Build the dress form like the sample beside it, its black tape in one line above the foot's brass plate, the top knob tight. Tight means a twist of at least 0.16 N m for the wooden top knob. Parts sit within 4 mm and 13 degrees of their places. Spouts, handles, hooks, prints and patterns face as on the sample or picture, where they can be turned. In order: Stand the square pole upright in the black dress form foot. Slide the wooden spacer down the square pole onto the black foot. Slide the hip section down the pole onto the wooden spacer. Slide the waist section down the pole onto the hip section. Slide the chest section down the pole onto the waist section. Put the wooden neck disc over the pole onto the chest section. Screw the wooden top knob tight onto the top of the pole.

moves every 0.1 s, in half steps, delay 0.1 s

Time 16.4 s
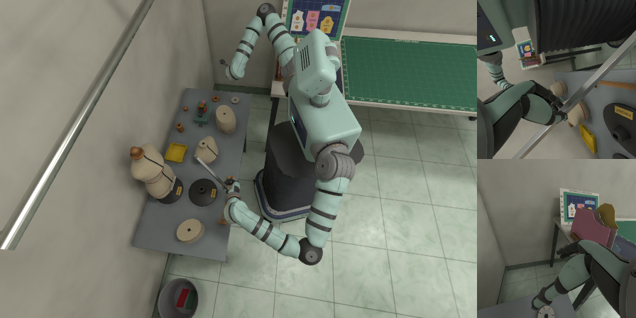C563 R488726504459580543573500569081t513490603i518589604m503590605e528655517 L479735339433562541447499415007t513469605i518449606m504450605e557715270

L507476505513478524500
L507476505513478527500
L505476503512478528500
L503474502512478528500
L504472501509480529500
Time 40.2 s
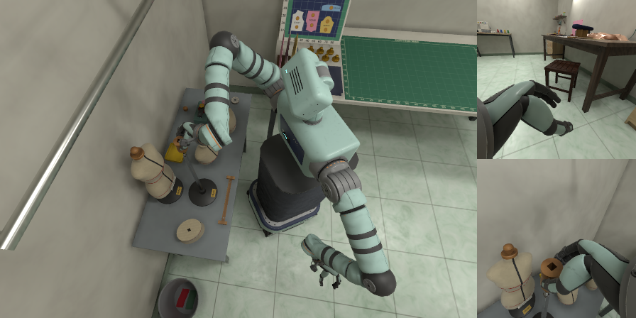C563 R447663350442580483471499596031t513516604i518560605m503559605e486615406 L590785242490568428401500514040t513487605i518434605m504434606e603700249

R502522501
R502524504
R502524504
R500524503
R500526503
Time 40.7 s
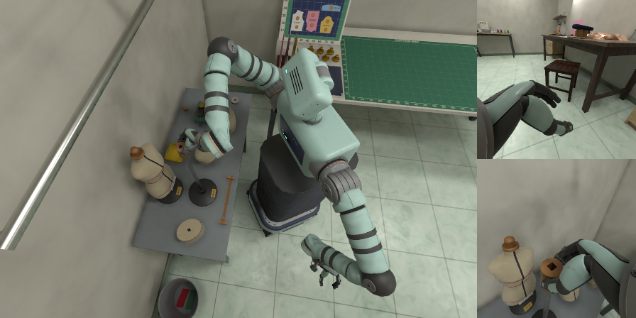C563 R447669348442580483471499596031t513516604i518560605m503559605e484618404 L590785242490568428401500514040t513487605i518434605m504434606e603700249

R502532504
R502542504
R500562503
R500584503
R500594503
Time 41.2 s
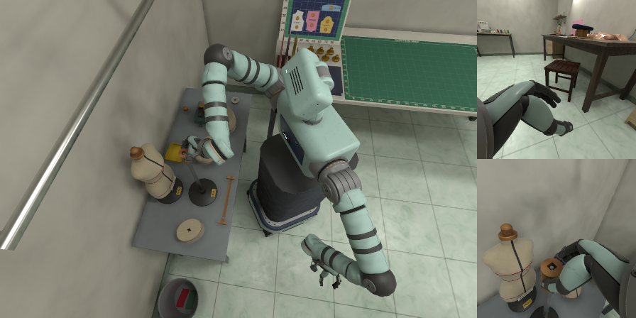C563 R447682348442580483471499596031t513516604i518560605m503559605e480623401 L590785242489568428401500514040t513487605i518434605m504434606e603700249

R502596504
R502598504
R503598502
R502598504
R502598504
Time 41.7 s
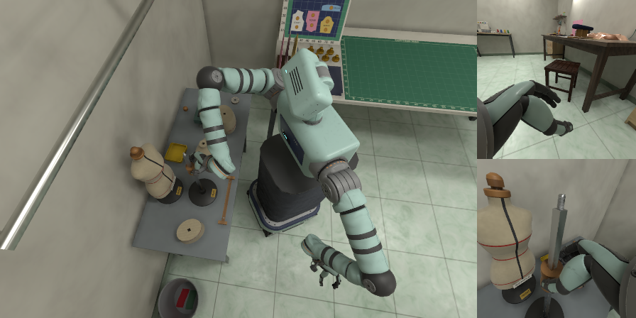C563 R447710348442580483471499596031t513516604i518560605m503559605e472638394 L590785242489568428401500514040t513487605i518434605m504434606e603700249

R500596503
R500596503
R502598504
R502596504
R502588504
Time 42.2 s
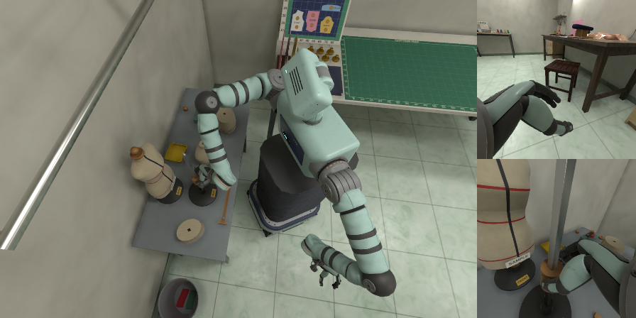C563 R446736348442580483471499596031t513516604i518560605m503559605e468658387 L590785242490568428401500514040t513487605i518434605m504434606e603700249

R502578504
R502558501
R500540503
R502526504
R502518504
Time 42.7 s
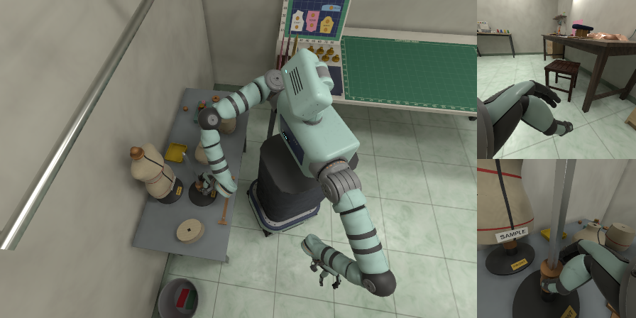C563 R447758348442580483471499596031t513516604i518559605m503559605e468675384 L590785242489568428401500514040t513487605i518434605m504434606e603700249

R500508503
hold
hold
hold
Rt501517497
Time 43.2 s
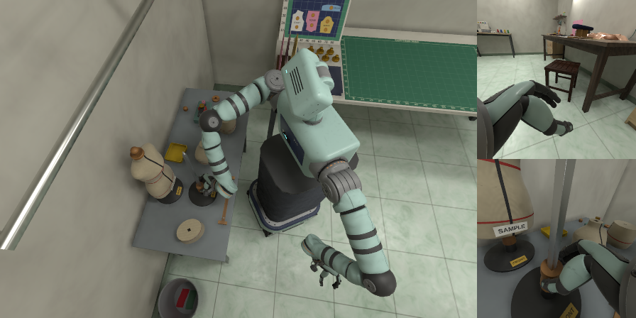C563 R447761348442580483471499596031t514516604i518559605m503559605e468677384 L590785242489568428401500514040t513487605i518434605m504434606e603700249

Rt501515497i499493498m501495498
Rt499499502i499512500m500505500
Rt500476499i500532495m500528497
Rt499462491i500545487m500543491
R500498503t498462486i500535487m500540488
Rt499475486
